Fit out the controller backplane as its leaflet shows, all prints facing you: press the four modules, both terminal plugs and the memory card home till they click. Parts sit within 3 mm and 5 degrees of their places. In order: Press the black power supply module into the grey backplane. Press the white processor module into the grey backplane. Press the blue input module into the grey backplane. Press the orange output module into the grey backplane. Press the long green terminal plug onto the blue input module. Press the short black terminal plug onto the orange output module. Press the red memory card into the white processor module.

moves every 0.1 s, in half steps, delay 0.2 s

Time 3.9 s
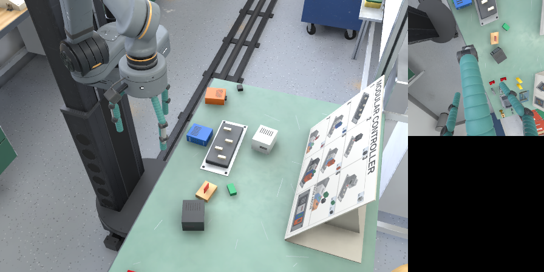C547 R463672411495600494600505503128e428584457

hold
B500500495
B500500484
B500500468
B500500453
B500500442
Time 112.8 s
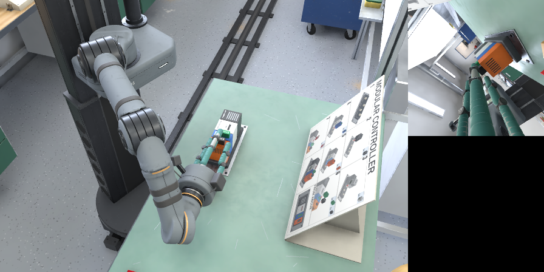C547 R506705429535506594496600495044e463657396

R491498473485514550500e478422504
R494504477480518555500e482412512
R494506479477522553500e483408519
R494508481475524551500
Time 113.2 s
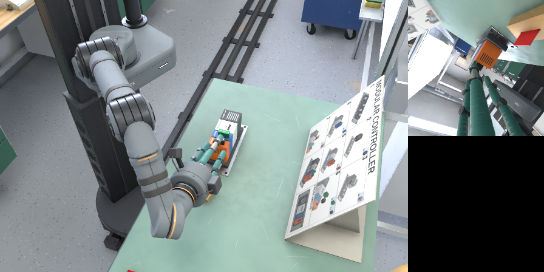C547 R503704423538526589464593488044e459646396

R495510483474526548500
R495508483474528544500
R494510481470532544500
R494510481469534542500
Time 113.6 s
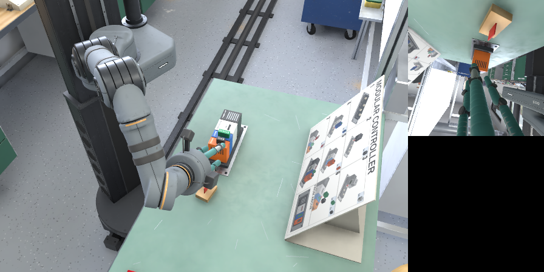C547 R502706419538556574430570483044e456626401

R495510483469536540500
R495510483468538536500
R494510481469540532500
R494512481471542530500
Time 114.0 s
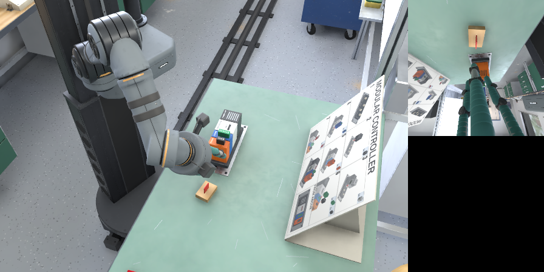C547 R501708415533581548409541493044e455608413

R494514479471546528500
R494514479470548526500
R494514481471550522500
R494518481475548517500
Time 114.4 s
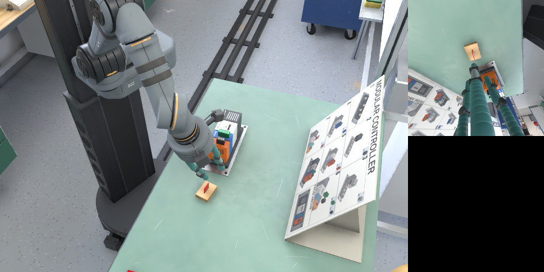C547 R500710410525595518404522518044e456597426

R495520483480542514500
R497520486485530509500
R500516490491520504500
R499508496494510503500
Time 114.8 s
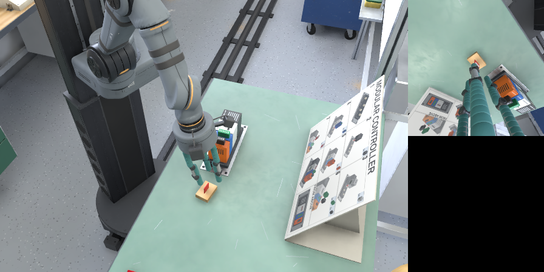C547 R499714407517598495413517547044e462593434

R498502498
hold
hold
hold
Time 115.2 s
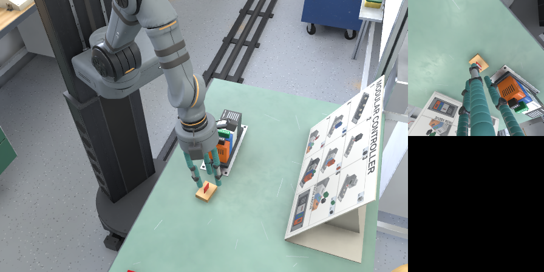C547 R499715406515598491416518551044e466593435

R500510498
R499522496
R501530496
R501534496
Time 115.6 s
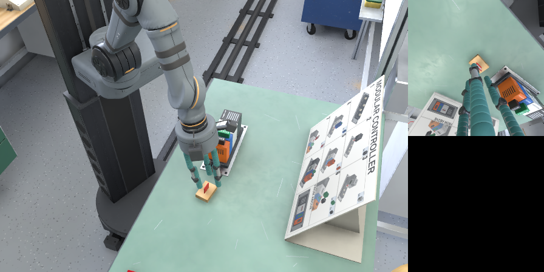C547 R499717406515598491416517551044e466593435

R502528498
R502516500500500500460
R500508500500500500460
R500504500500500500460
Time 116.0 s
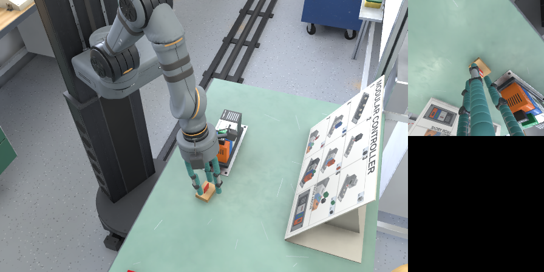C547 R499723405514599491416517551044e470597431

hold
hold
hold
R500500500500500498460
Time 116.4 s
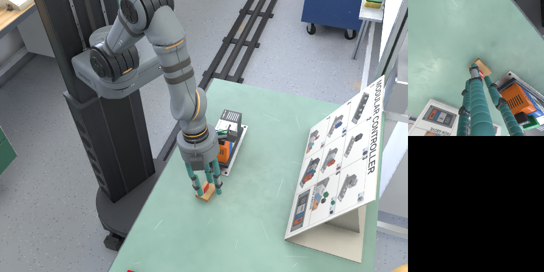C547 R499724405514599491416517551043e470598430

R500500500500500500465
R500500500500500500500
hold
hold
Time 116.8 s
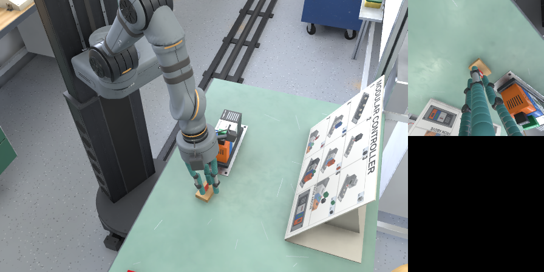C547 R499724405515599491416517551028e470598430

hold
hold
hold
hold
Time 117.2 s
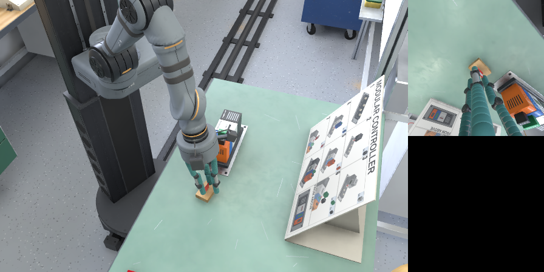C547 R499724405515598491416518551028e470598430

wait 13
R500494500
R500484500
R501462504
R504440509498498498500
R508420521497498494500
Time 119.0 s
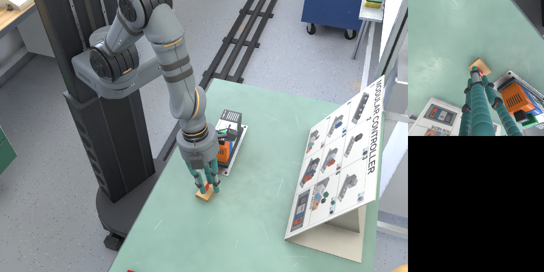C547 R499722405515598491416518551028e469597431

R512410534497496493500e444456569
R520410551494494491500e442460580
R526420564494492491500e446468581
R532434575497492493500
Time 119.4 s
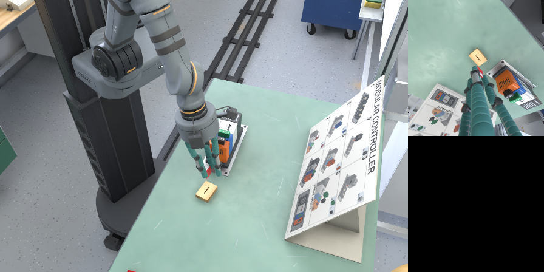C547 R501706409519597488416523549028e460588443

R533448581499490496500
R535464589500488500500
R536480595503488504500
R536504595506488509500
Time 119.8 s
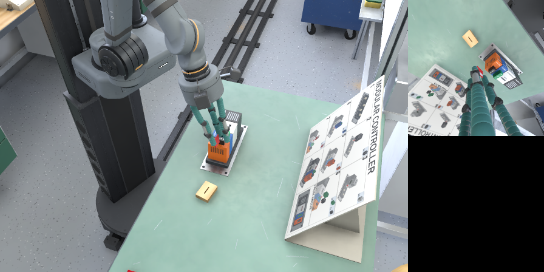C547 R507690424526595485415530543028e450582460

R533530588509490515500
R527548566508492513500
R516556542507494507500
R506544519505498503500
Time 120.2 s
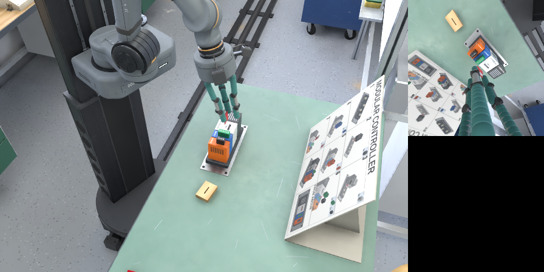C547 R515691445521597490410523536028e457582468

R501526506
R498512502
hold
hold
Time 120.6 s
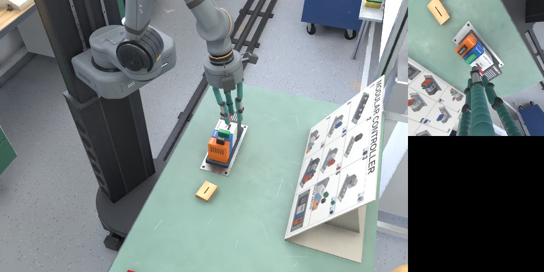C547 R517700450517598494408518535028e467583467

hold
hold
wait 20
R504504497500498502500
R505510493499496504500
